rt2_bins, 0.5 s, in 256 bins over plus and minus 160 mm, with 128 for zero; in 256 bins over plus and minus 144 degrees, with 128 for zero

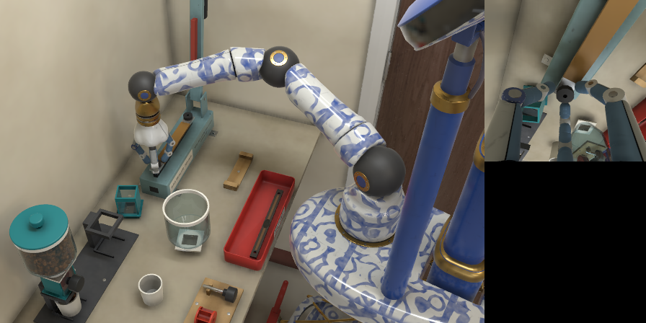R 630 88 889, -1 1 -100, -99 -17 1, 35, tips 0 -25 146, 22 12 147, -22 13 147. Base. Camera -165 931 2022, 37 -60 -71, -85 -52 -1

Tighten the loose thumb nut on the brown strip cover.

0 128 128 128 128 128 128 210 128 131 128 125 126 128 132 126 127 128 128 128
